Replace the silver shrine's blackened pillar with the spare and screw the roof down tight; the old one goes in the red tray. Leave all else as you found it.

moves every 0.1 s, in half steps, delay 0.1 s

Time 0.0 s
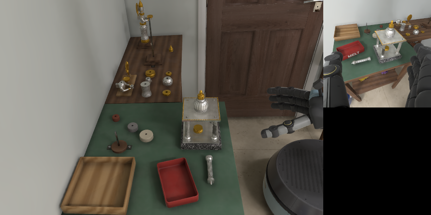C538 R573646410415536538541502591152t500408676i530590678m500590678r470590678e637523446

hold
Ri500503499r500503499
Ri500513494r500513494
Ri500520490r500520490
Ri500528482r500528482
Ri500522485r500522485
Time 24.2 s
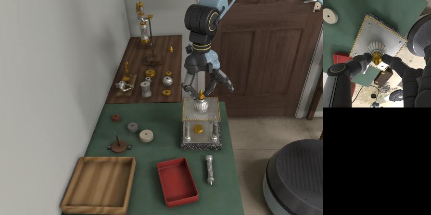C538 R523651452500600500594500535020t500477676i530608670m500520678r470608669e600546530

R501502501501406499500i500492504r500492505
R501502501501408499500
R503502503499408499500
R503502503499408499500i500496501m500486495
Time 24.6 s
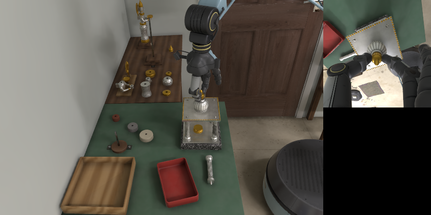C538 R523651452500600500544500590020t500476676i530598675m500520678r470599675e597554536

R501502501501406499500
R501502501503408500500
R503504503501410499500
R501504504500412500500
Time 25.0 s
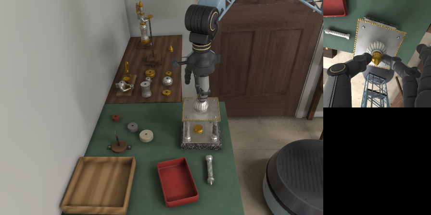C538 R522650452500600500480500598020t500476676i530595676m500520678r470598675e594561541

R501504504500412500500
R503504503501410499500
R501504501501410499500
R501502501501410499500
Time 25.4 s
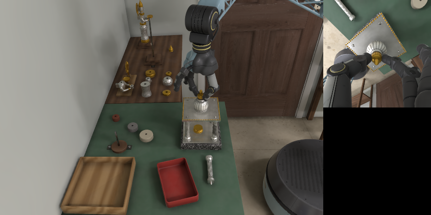C538 R522651452500600500425500566020t500476676i530595676m500520678r470598675e591569544

R503504503501412499500
R500504503501412499500e487540509
R500504503501410499500
R500504503500410500500
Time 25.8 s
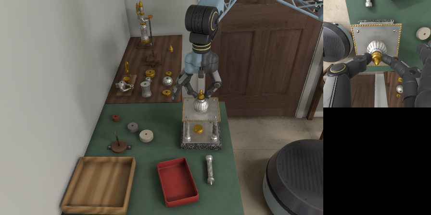C538 R522651451500600500400500509020t500476676i530595676m500520678r470598675e589576546

R501504501500412500500
R501504501501412499500
R501504501501414499500
R500504503501442499500
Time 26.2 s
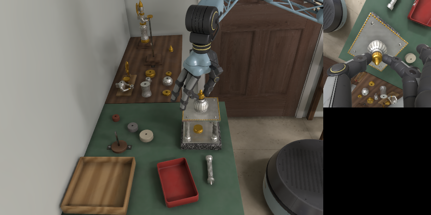C538 R522650451500600500415500448020t500477676i530595676m500520678r470598675e587582548

hold
hold
R500504503500500500500
hold
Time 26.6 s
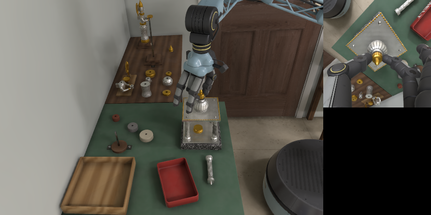C538 R523651451500600500425500433020t500477676i530595676m500521678r470598675e586584548

hold
R500500500500500500500
hold
hold
hold
R500500500500500500500
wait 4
R499502501501504499500t500505498m500493498
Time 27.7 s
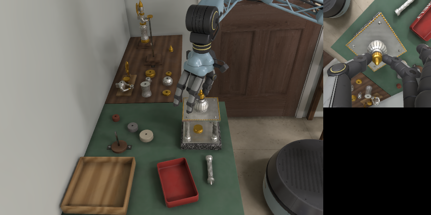C538 R523650451499600499426499432020t500477676i530595676m500520678r470598675e586584548

R500504503501508499500t500499500m500499500
R500504503501516499500m500501500
R500504503500528500500
R500502500500552500500t500499500m500500499
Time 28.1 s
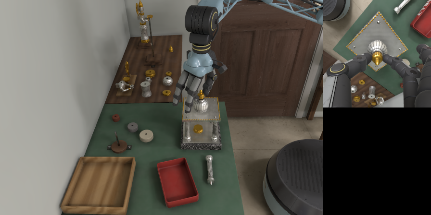C538 R522651452500600500421500439023t500476676i530595676m500523678r470598675e586584548

R500500500500574500500t500498500i500502499m500501500r500502499
R500498500500586500500t500495500i500504498m500504500r500503498
R500498500499590501500t500493500i500516492m500506500r500514491
R501500501501590501500t500495500i500520489m500505500r500515490
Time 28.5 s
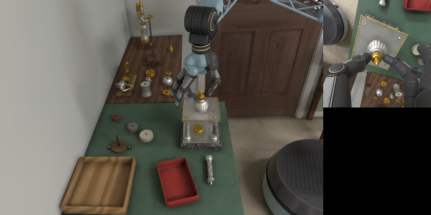C538 R522651452500600500402500479026t500474676i530596675m500523678r470599675e588579547

R501498501500590500500t500498500i500516490r500516489
R500498500500588500500i500514490r500514490e510476496
R501498501499588501500i500511492r500510492
R501500501499588501500r500507494
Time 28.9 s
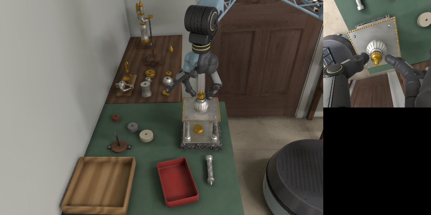C538 R522651452500600500413500549035t500469676i530618662m500528678r470620661e590573545

R500498500500590500500i500504497
R500498500500590500500
R500498500500588500500
R501500501500588500500i500501499
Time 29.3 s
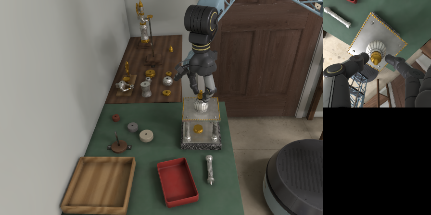C538 R522651452500600500460500591035t500469676i530624658m500528678r470624657e592566543

R501498501501590501500
R500500500501592501500r500501500
R501498499499592501500
R500498500499592501500
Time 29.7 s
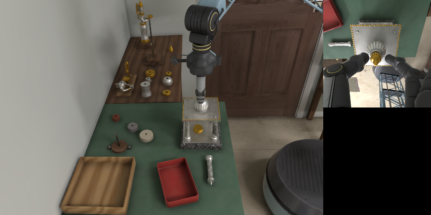C538 R523651452500600500523500597035t500469676i530625657m500528678r470625657e595558539

R501498501500592500500
R501498499500592500500
R500498500500594500500
R500498500500596500500
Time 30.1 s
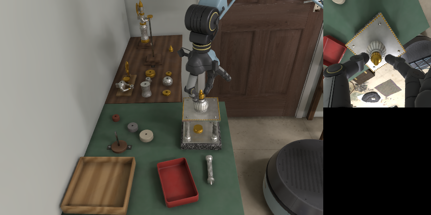C538 R523651452500600500578500562035t500469676i530625657m500528678r470625657e598551534

R501498499500596500500
R501498499500596500500
R500498500500596500500
R500498500500596500500
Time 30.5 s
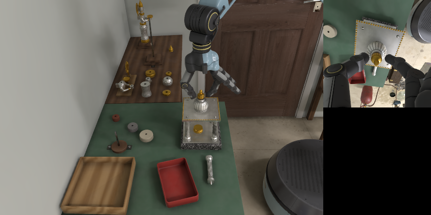C538 R523651452500600500600500498035t500470676i530625657m500528678r470625657e602544527

R500500500500596500500
R500498500501596501500
R499498499501596501500
R500498497500596500500
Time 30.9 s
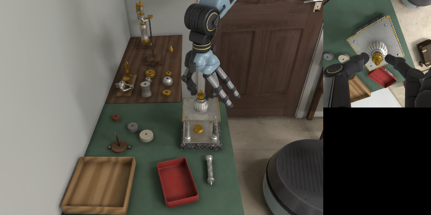C538 R523651452500600500575500434035t500469676i530625657m500528678r470625657e605537520

R500498500499596501500
R500498503499596501500
R500498500500596500500
R500498500500596500500
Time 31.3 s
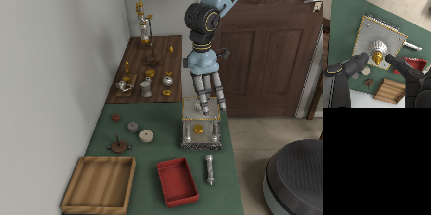C538 R523650452500600500516500401035t500470676i530625657m500528678r470625657e609532512

R499500501500596500500
R501498501500596500500
R500498500500584500500
R499500499500550500500
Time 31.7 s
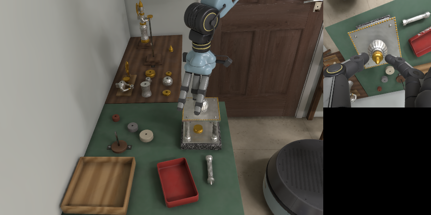C538 R522650452500600500450500414035t500470676i530625657m500528678r470625657e611529504

R500500500
hold
hold
R500500500500496500500t500503500m500497500
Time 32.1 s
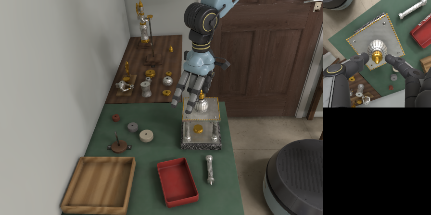C538 R522650452500600500438500422035t500470676i530625657m500528678r470625657e612528502

R500500500500494500500t500507500m500494500
R500500500500486500500t500510500m500491500
R501500501500472500500t500506500m500495500
R501500501500444500500t500502500m500495500
